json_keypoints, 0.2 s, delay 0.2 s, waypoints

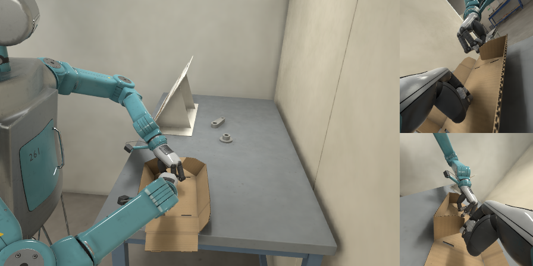R 479 -23 51, -5 40 -91, 20 90 39, 0, tips 21 44 80, 17 48 124, 6 43 75. L 499 100 14, 22 -21 -95, -70 65 -30, 0, tips 21 -44 80, 17 -47 124, 6 -44 74. Base. Camera 550 -788 618, 2 91 -42, 100 0 5
{"right": {"points": [484.8, -71.7, 160.4, 477.2, -32.2, 46.9, 481.2, -14.2, 54.7], "thumb": [20.9, 44.4, 80.4], "index": [17.2, 47.7, 124.4], "middle": [6.1, 43.3, 74.6]}, "left": {"points": [472.4, 125.4, 128.7, 492.3, 107.0, 11.4, 506.2, 94.0, 17.5], "thumb": [20.8, -44.4, 80.4], "index": [17.4, -47.0, 124.3], "middle": [5.9, -43.8, 74.3]}, "base": [0.0, 0.0, 0.000]}

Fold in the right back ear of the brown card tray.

{"right": {"points": [509.6, -92.4, 193.0, 502.8, -61.9, 76.7, 510.6, -44.4, 82.6], "thumb": [20.9, 43.8, 80.0], "index": [16.6, 47.6, 124.1], "middle": [6.0, 43.7, 74.3]}, "left": {"points": [473.9, 124.6, 120.3, 492.7, 107.4, 2.6, 506.7, 94.3, 8.4], "thumb": [21.7, -44.3, 79.9], "index": [16.4, -53.7, 126.1], "middle": [5.8, -43.7, 74.3]}, "base": [-0.2, -0.2, 0.000]}
